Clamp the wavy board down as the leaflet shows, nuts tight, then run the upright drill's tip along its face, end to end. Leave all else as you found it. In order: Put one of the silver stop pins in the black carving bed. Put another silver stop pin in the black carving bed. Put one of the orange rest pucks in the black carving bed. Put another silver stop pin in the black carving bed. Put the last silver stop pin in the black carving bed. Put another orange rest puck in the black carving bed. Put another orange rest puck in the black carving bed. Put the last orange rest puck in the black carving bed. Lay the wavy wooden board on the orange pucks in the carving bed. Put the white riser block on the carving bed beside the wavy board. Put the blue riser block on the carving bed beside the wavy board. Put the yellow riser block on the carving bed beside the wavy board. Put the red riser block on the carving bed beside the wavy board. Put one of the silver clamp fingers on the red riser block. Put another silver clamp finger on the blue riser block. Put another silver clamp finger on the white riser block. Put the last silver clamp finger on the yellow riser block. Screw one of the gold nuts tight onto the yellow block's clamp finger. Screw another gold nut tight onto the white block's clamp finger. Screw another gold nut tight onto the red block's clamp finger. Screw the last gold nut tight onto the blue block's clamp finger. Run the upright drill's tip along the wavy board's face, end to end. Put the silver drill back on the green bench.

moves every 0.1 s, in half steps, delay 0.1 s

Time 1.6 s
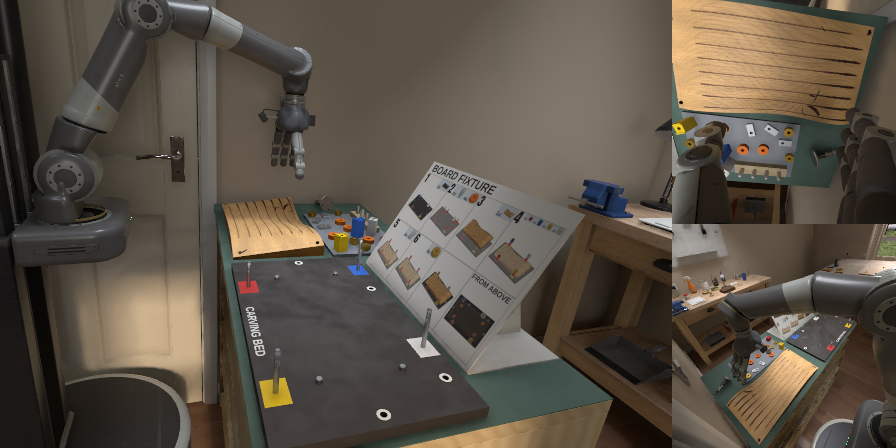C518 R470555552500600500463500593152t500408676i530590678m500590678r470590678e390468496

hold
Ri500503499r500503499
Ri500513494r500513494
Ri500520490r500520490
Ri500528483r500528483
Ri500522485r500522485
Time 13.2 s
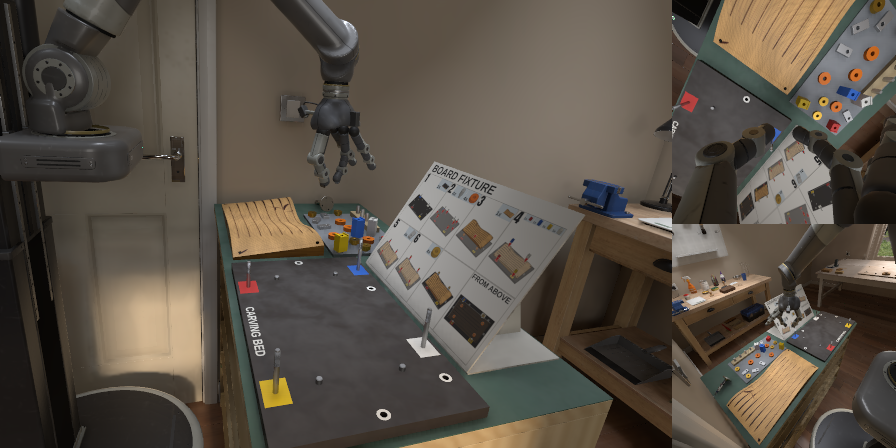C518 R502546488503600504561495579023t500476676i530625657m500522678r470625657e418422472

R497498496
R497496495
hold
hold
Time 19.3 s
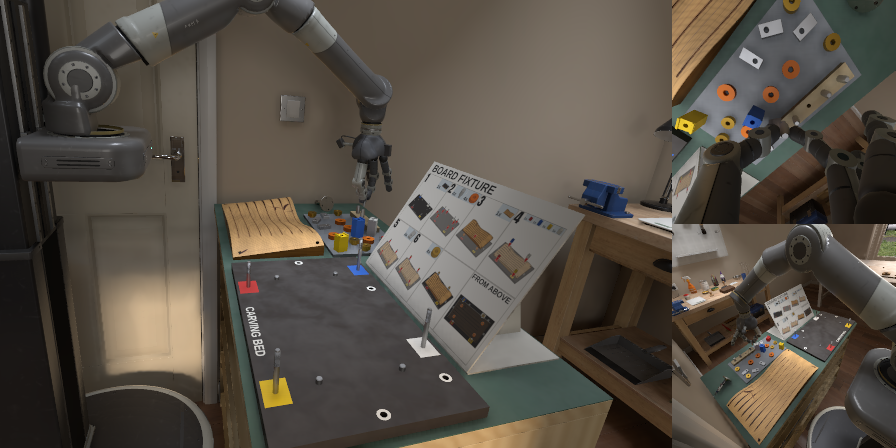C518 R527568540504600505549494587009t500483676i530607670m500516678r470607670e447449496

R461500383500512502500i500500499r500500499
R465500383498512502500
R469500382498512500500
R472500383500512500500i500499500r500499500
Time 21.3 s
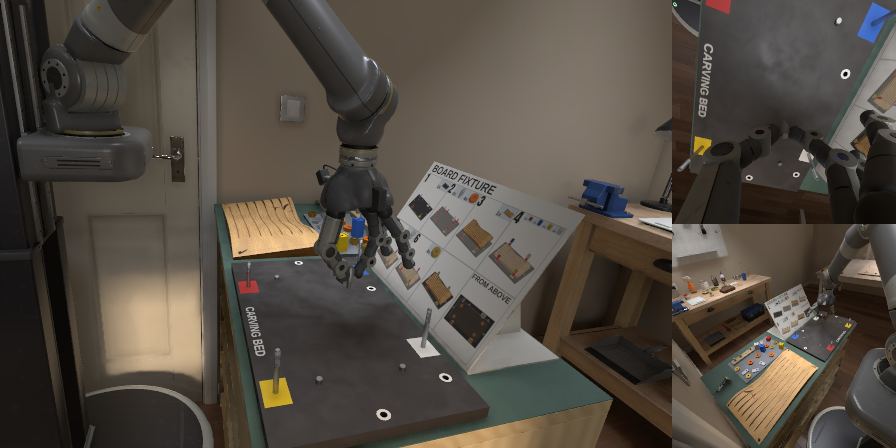C518 R512568404504600503583495555009t500483676i530605671m500516678r470605671e440439437

R524500381500512500500
R527500382500512498500
R529500382498512498500
R529506386498512498500
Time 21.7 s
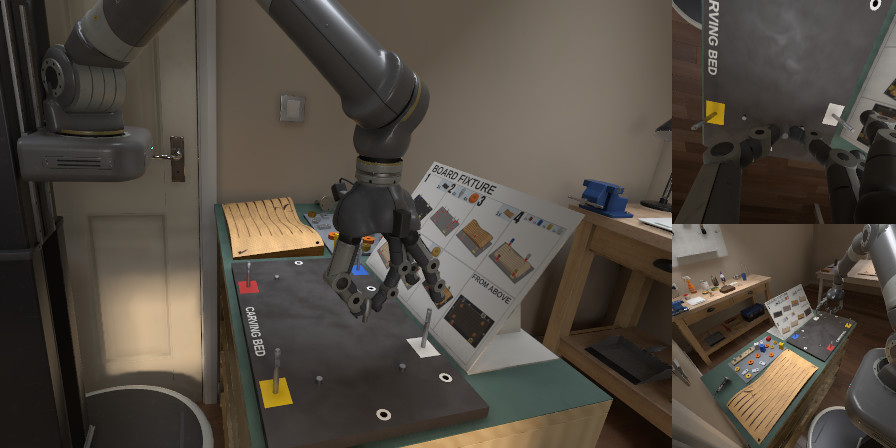C518 R518568378505600503588495547009t500483676i530605671m500516678r470605671e444451424

R527524403500510498500
R519542423500508498500
R512558450
R507562476
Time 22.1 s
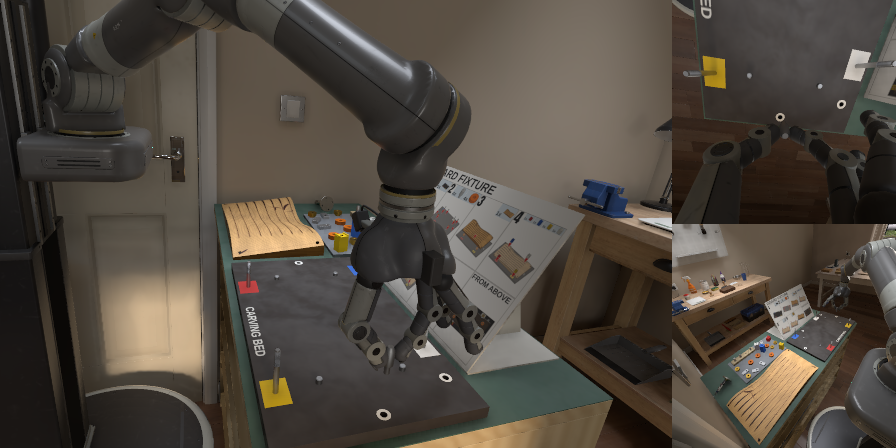C518 R523572358505600503591495541009t500483676i530605671m500516678r470605671e448470413

R503540495498500498500
R502512502
hold
hold
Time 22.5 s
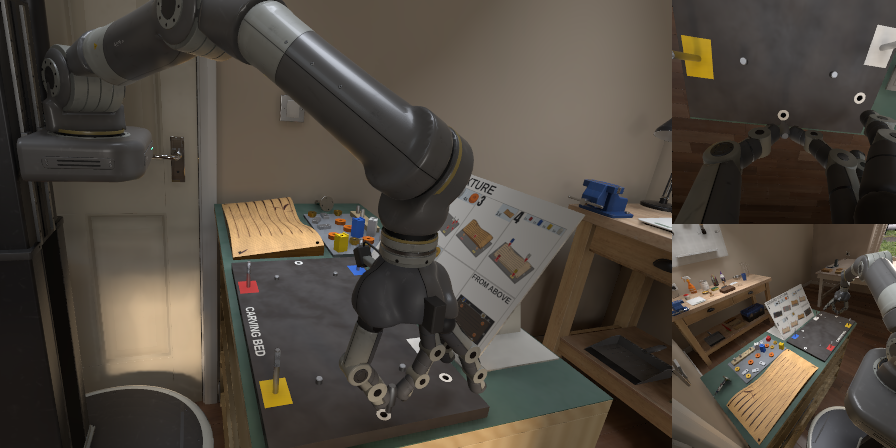C518 R524582352505600502592495540009t500483676i530605671m500516678r470605671e450478410

hold
hold
hold
R497508507
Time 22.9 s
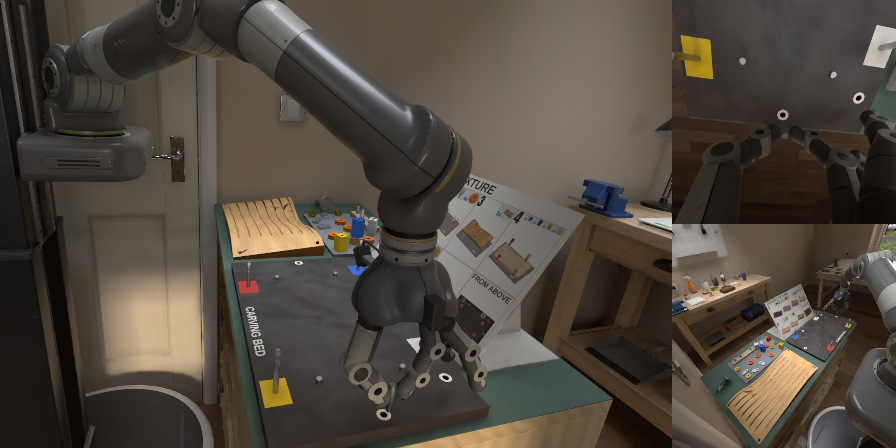C518 R524582353505600502592494540009t500483676i530605671m500516678r470605671e449478410

R495514513
R496514511
R496508503
R498508498
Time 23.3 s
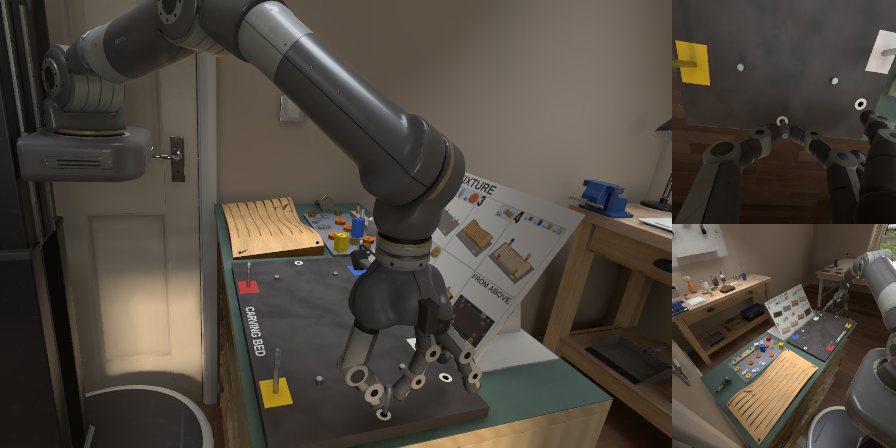C518 R524584355505600502592494540009t500483676i530605671m500516678r470605671e450476411

R500510500
R500512500
R500512500
R500512500
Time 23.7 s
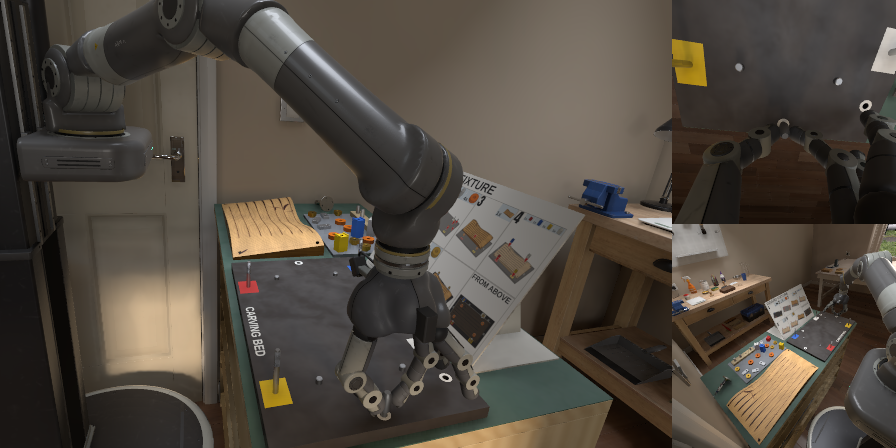C518 R523587354505600502592495540009t500483676i530605671m500516678r470605671e450478411

R500510500
R500506500
hold
hold
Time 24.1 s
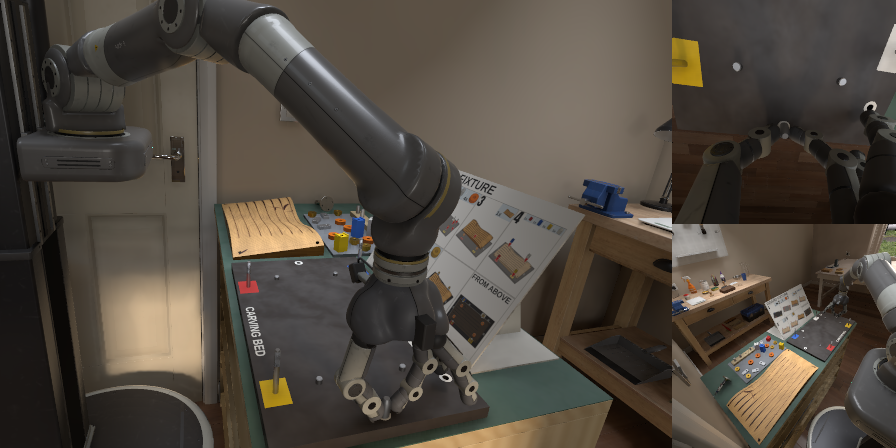C518 R523589354505600502592494540009t500483676i530605671m500516678r470605671e450479410

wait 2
Rt500502499m500496499
Rt500500499m500499500
Rt500498500m500502500
Rt500497500m500503500
Rt500496500m500504500
hold
Rt500497500i500508495m500501500r500508495
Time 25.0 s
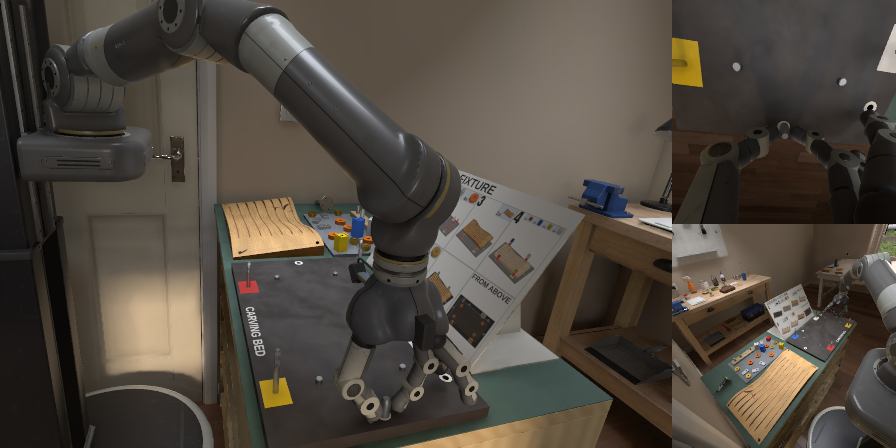C518 R523589354505600502592494540015t500480676i530605671m500519678r470605671e450479410

Ri500510494r500510494
hold
hold
hold
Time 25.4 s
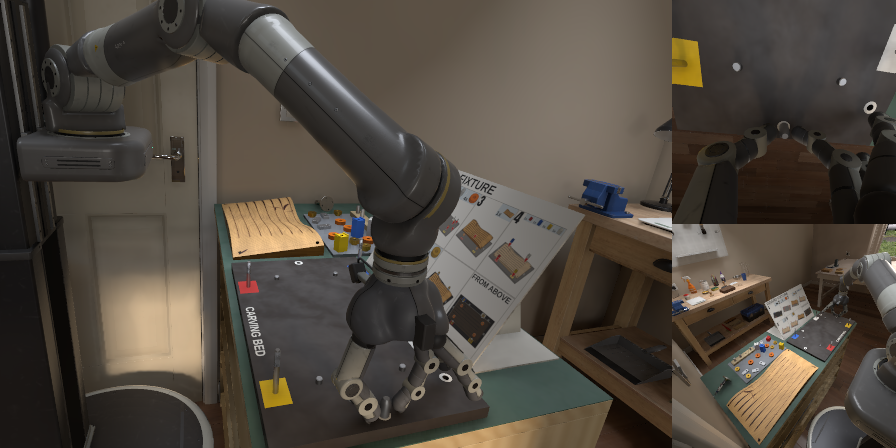C518 R523589354505600502592494540019t500478676i530612666m500520678r470612666e450479410

hold
R500484500t500498500i500505496m500502500r500505496
R500458500i500507494r500507494
R498430502i500508494r500508494
R498408509i500506496r500506496
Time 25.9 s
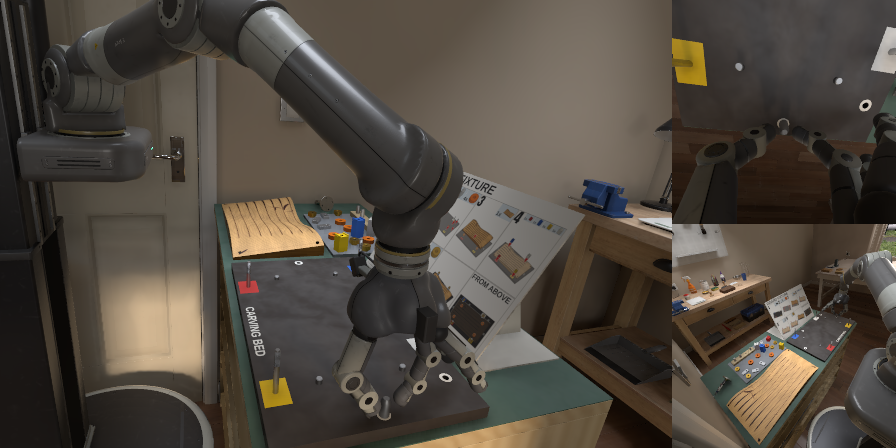C518 R524585354505600502592494540021t500477676i530618662m500521678r470618662e450477411

R492414532500498502500i500504497r500504497
R482442571502492502500
R474472601502490502500
R471488614500490502500i500503498r500502498
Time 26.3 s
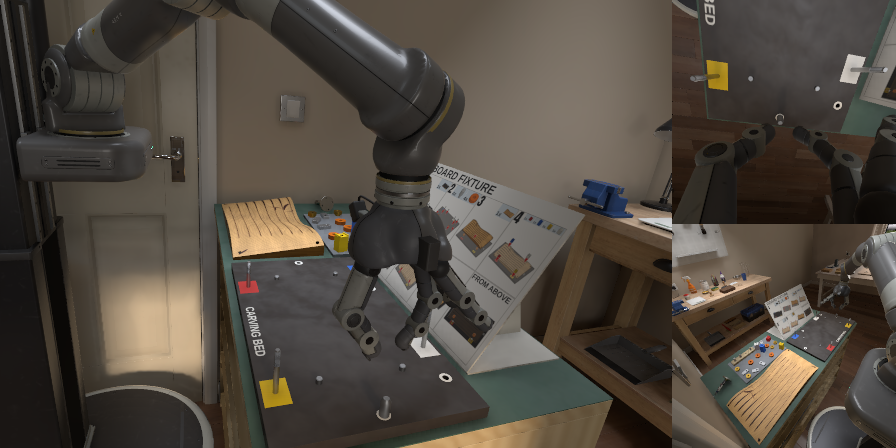C518 R521568362506600502590494542023t500476676i530623659m500522678r470623659e446461417

R469496617500488502500r500503497
R471500618500488502500i500502498
R474500620500488502500
R476500619500488502500
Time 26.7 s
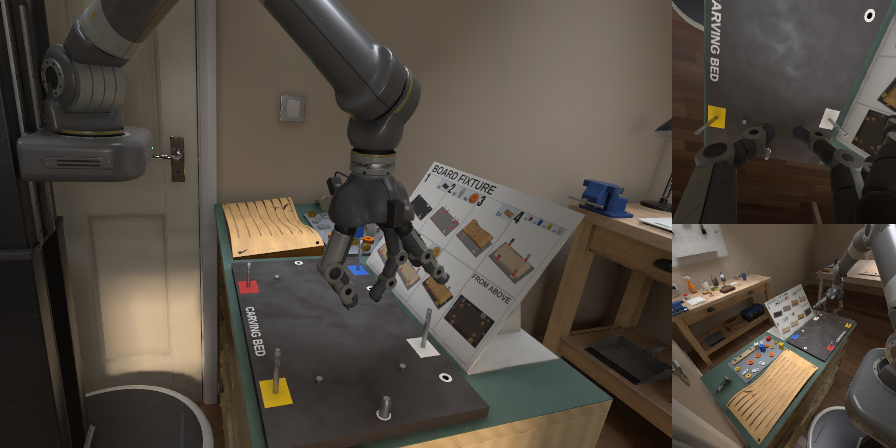C518 R515567387505600502586494550023t500476676i530625657m500522678r470622659e441444430

R478500619502490502500r500504496
R480500621502490502500
R484500622500488500500
R488500621500488500500
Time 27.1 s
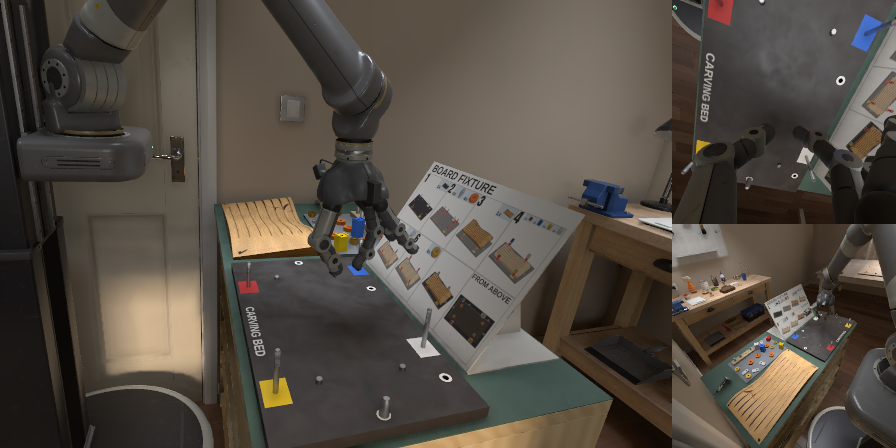C518 R510567411505600503583494556023t500476676i530625657m500522678r470622659e437434441

R490498620500488502500
R492498620500488502500e495484556
R497500621502488502500e495488556
R499500623502488500500
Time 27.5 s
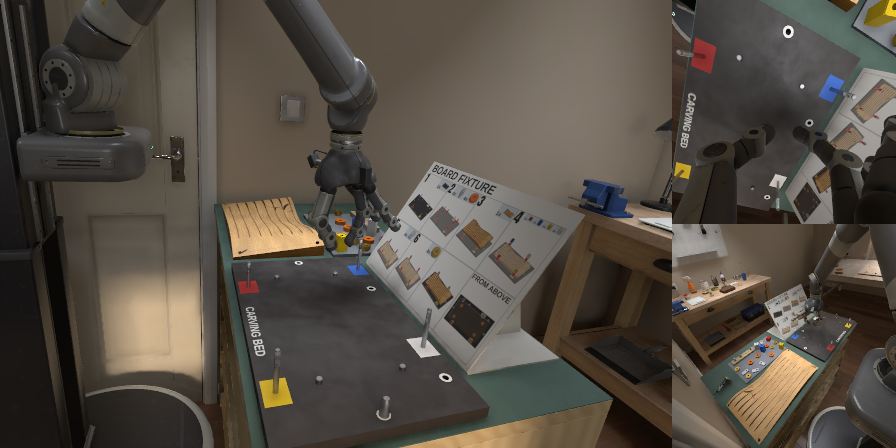C518 R507567440504600503576495564023t500476676i530625657m500522678r470622659e434429454

R501500620500488500500
R504500620500488500500
R509500621500488500500
R511500622500490500500
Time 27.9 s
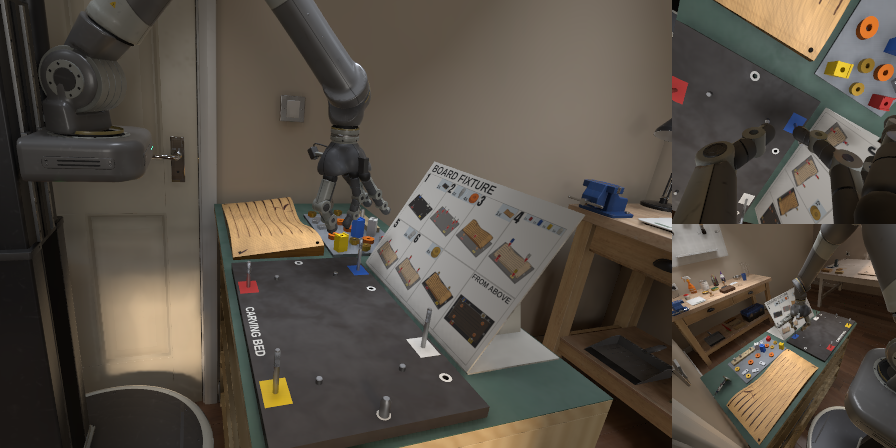C518 R508567467504600503570495571023t500476676i530625657m500522678r470622659e434429465

R513500622502490500500
R517500619502488502500
R521500618500488500500
R523500620500488500500
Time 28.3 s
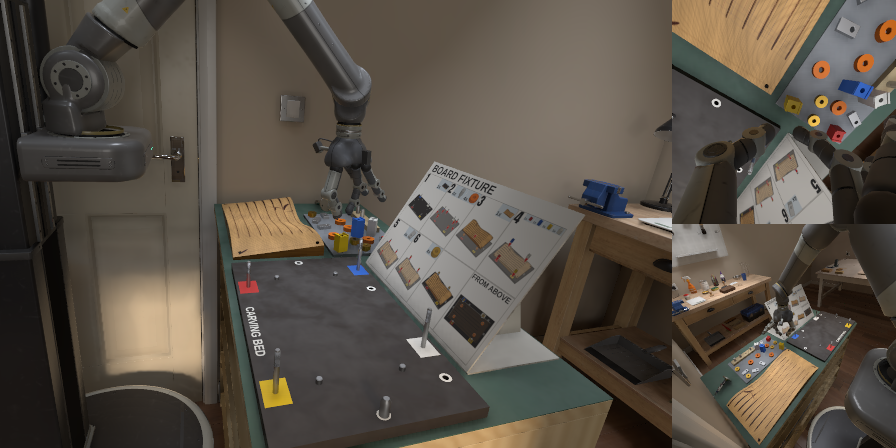C518 R510567491504600504565495576023t500476676i530625657m500522678r470622659e436431476

R523500620502488500500
R526500617502488500500
R530500616500488500500
R535500617500488498500
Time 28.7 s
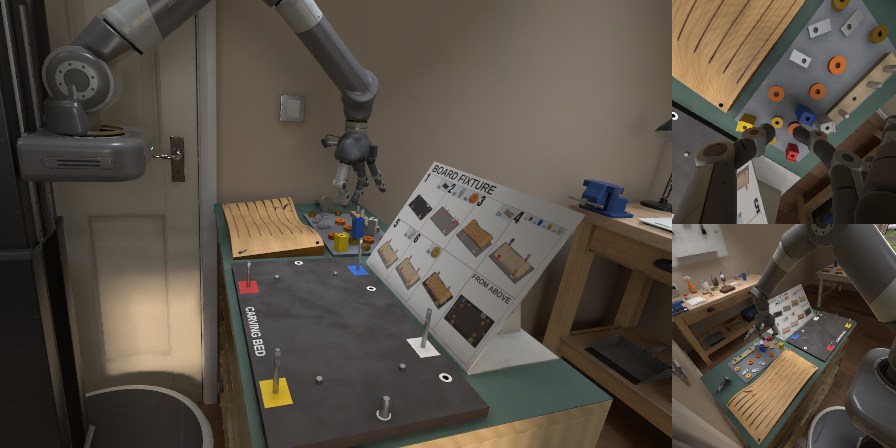C518 R516567521502600504557495582023t500476676i530625657m500522678r470622659e441438488

R535500617502490498500
R536500615502490500500
R535506609502488500500
R531522598502488498500
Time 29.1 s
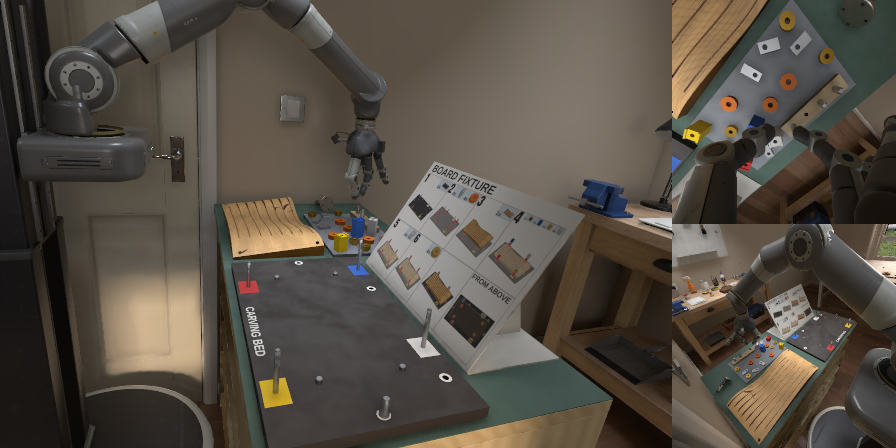C518 R523566546502600504550495587023t500476676i530625657m500522678r470622659e446451501

R523538573502492498500
R515554542
R508552517
R503528504
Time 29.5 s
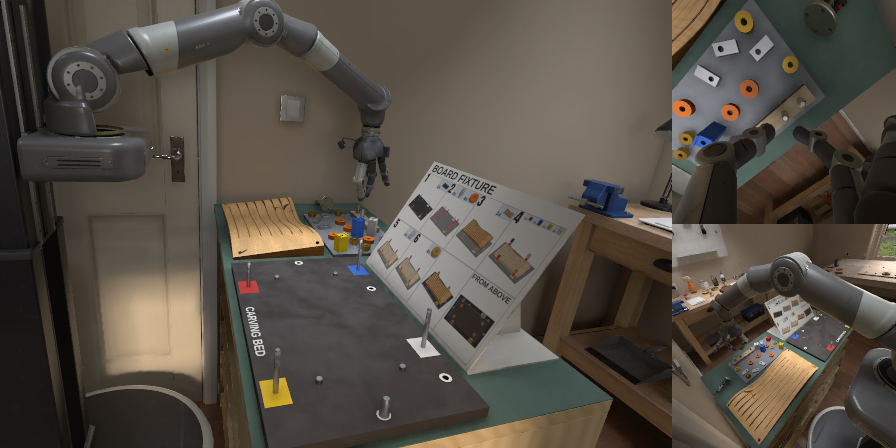C518 R528572563502600504544495589023t500476676i530625657m500522678r470622659e451467510

hold
R500498498
hold
hold
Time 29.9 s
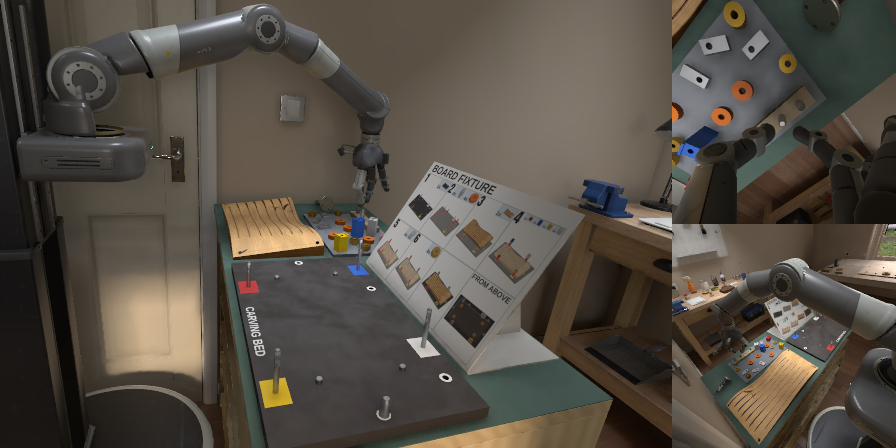C518 R529578564502600505544494589023t500476676i530625657m500522678r470622659e451469511

hold
hold
R500524500
R500546500t500504500m500495500r500503498
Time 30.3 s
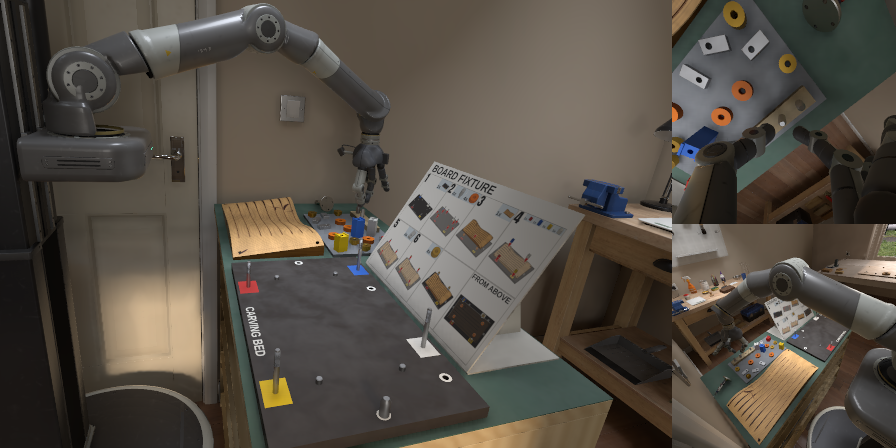C518 R529578564503600505544494589023t500476676i530625657m500522678r470622659e451469511

R502548500t500505500
R502532500t500505500m500494500
R500516498t500505500m500494500
Rt500505500m500494500
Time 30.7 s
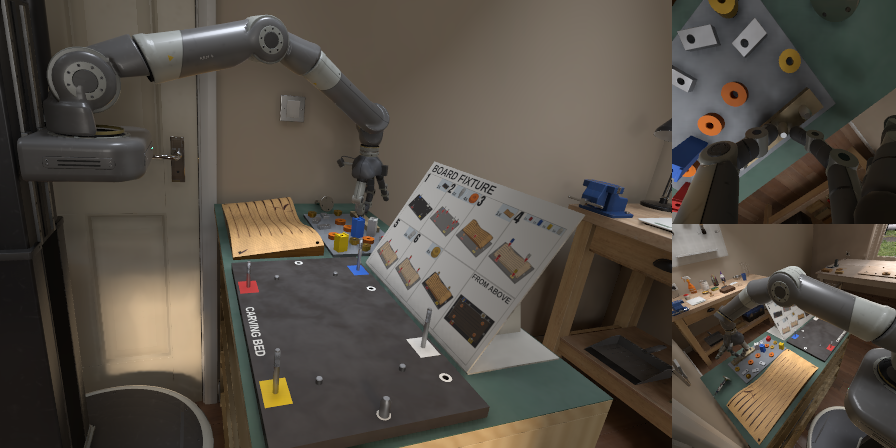C518 R529587564502600505545494589013t500480676i530625657m500517678r470624657e453474512

Rt500502500m500499500
Rt500502499i500498502m500495498r500498502
Rt500503498i500493506m500493496r500493506
Rt500505498m500491497
Ri500493506r500492506
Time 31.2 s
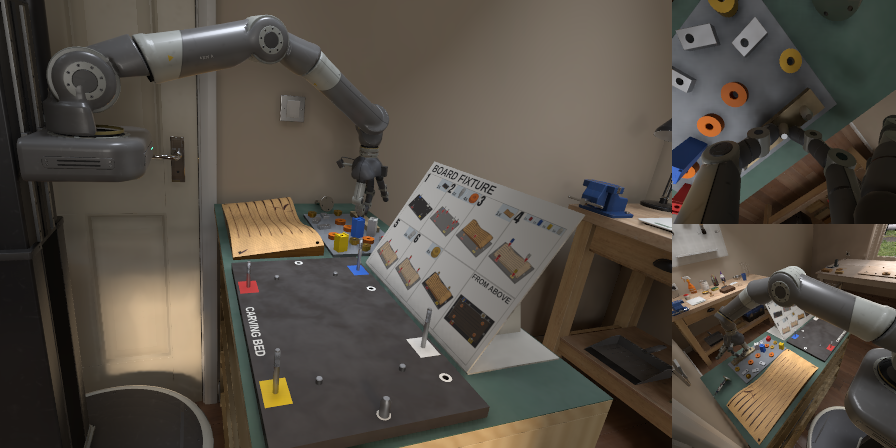C518 R529587564502600505545494589010t500482676i530623659m500515678r470623659e453474512

R500496500i500492506m500493498r500492506
R500484500r500492506
R500470500i500497502r500492505
R500456498i500496502r500494504
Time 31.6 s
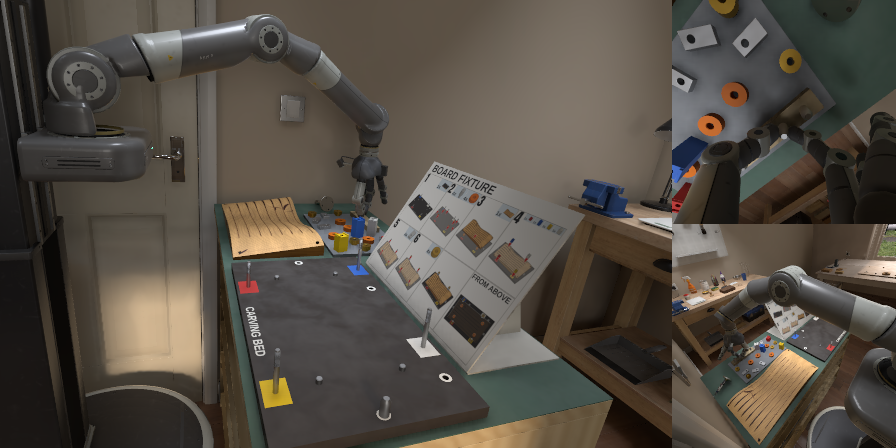C518 R529587564502600505545494589009t500482676i530615665m500515678r470614665e453473511

R494450493
R476464462i500495503r500497502
R454480428i500495503
R442490406
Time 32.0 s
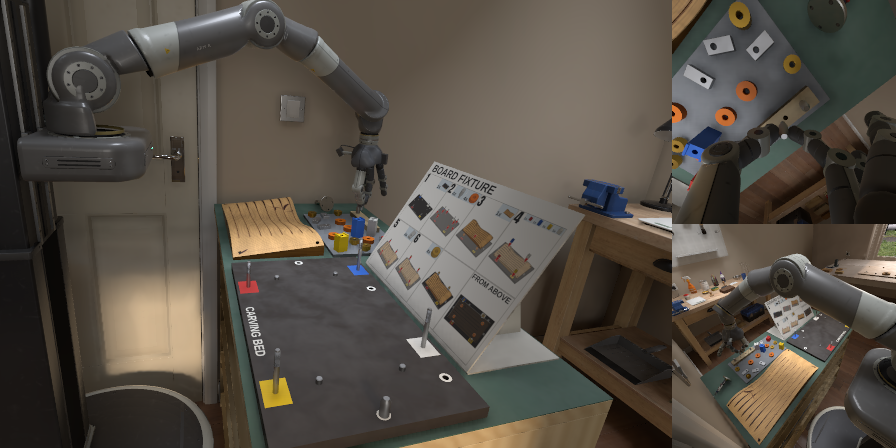C518 R526577560503600505544494589009t500482676i530609669m500515678r470607670e450464508

R438494400
R438498398
R440500396
R443500393
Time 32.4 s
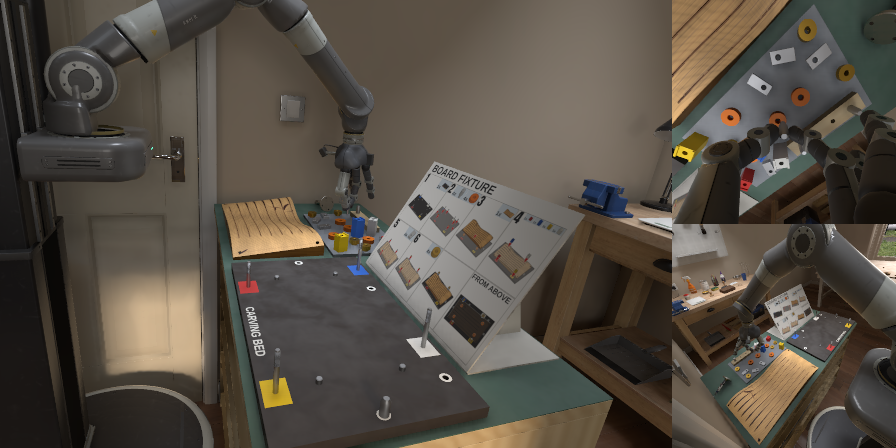C518 R515576542503600506544493589009t500482676i530605671m500515678r470606671e444446496

R445500393
R449500394
R453500391
R456500389
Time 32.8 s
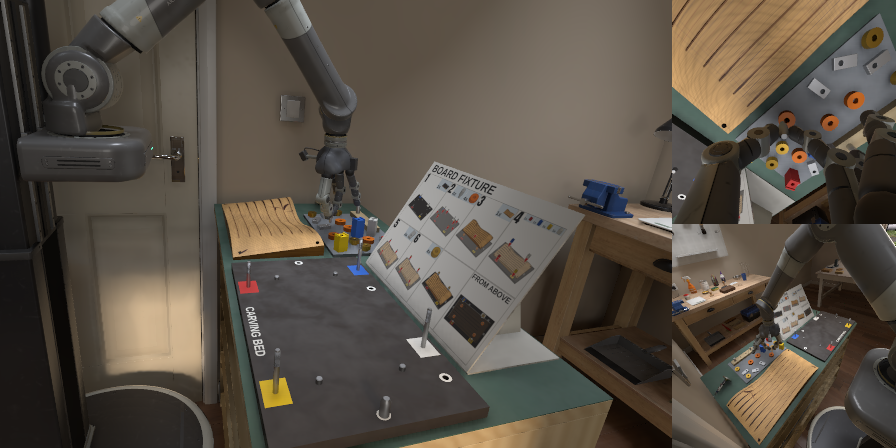C518 R503576518503600506544493589009t500482676i530605671m500515678r470605671e438435484

R460500388
R466500387
R470500386
R476500384
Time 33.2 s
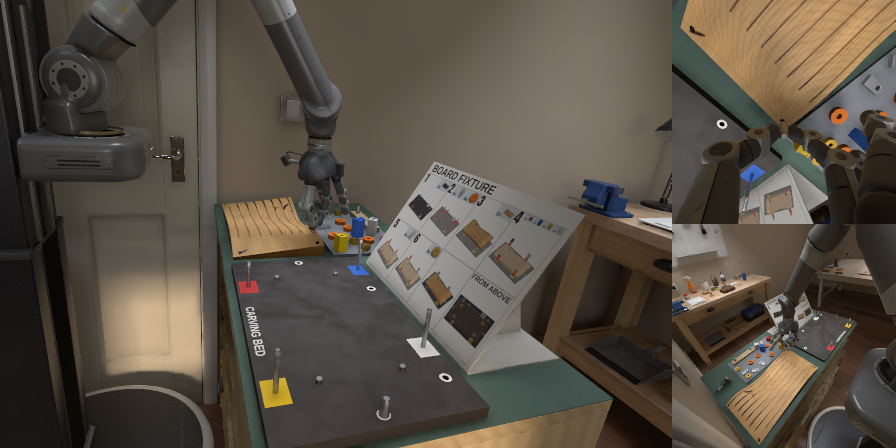C518 R493576490503600506544494589009t500482676i530605671m500515678r470605671e433428471

R481504390
R487522417
R494538452
R498530480
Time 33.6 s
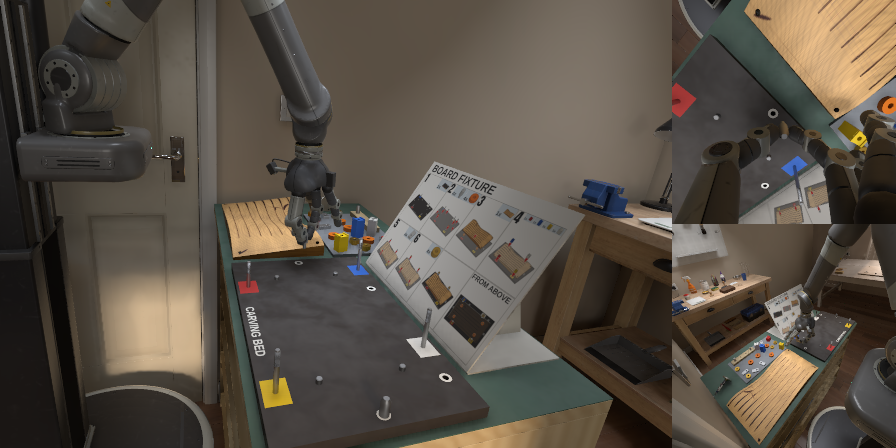C518 R488578468503600506544494589009t500482676i530605671m500515678r470605671e432427458

R499512494
hold
hold
hold
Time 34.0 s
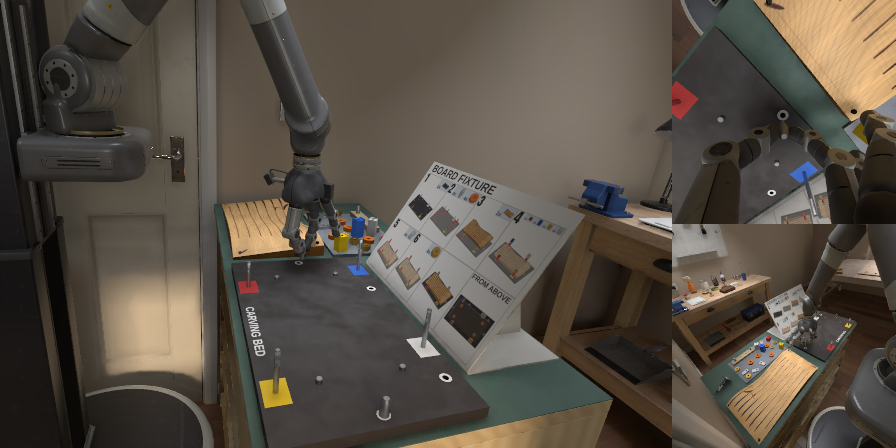C518 R488582465502600505544494589009t500482676i530605671m500515678r470605671e434429457

hold
hold
R493504506
R488512509
